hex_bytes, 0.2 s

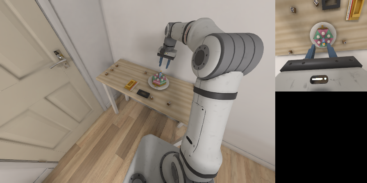R 189 402 566, 0 100 1, -86 0 51, 40. Base. Camera 1408, 0 78 63, 100 0 0

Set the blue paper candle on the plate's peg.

91C74779A800800800A1F800800800
